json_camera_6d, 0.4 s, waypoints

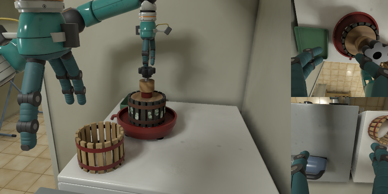R -138 25 347, 0 94 34, 11 -34 93, 126, tips 0 -75 146, 12 74 147, -12 74 147. L 8 -123 820, 0 94 34, -16 34 -93, 69, tips 0 42 145, 12 -44 147, -12 -44 147. Base. Camera 394, 0 -94 -34
{"right": {"position": [-0.138, 0.025, 0.347], "rotation": [-0.994, -0.036, 0.100, 0.106, -0.342, 0.934], "gripper": 0.126, "thumb": [0.000, -0.075, 0.146], "index": [0.012, 0.074, 0.147], "middle": [-0.012, 0.074, 0.147]}, "left": {"position": [0.008, -0.123, 0.820], "rotation": [0.987, 0.053, -0.153, -0.162, 0.336, -0.928], "gripper": 0.069, "thumb": [0.000, 0.042, 0.145], "index": [0.012, -0.044, 0.147], "middle": [-0.012, -0.044, 0.147]}, "base": [0.000, 0.000, 0.000]}

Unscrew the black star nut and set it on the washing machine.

{"right": {"position": [-0.137, 0.025, 0.346], "rotation": [-0.994, -0.036, 0.100, 0.106, -0.342, 0.934], "gripper": 0.126, "thumb": [0.000, -0.075, 0.146], "index": [0.012, 0.074, 0.147], "middle": [-0.012, 0.074, 0.147]}, "left": {"position": [-0.011, -0.110, 0.781], "rotation": [0.958, 0.095, -0.272, -0.288, 0.327, -0.900], "gripper": 0.072, "thumb": [0.000, 0.045, 0.146], "index": [0.012, -0.044, 0.147], "middle": [-0.012, -0.044, 0.147]}, "base": [0.000, 0.000, -0.001]}
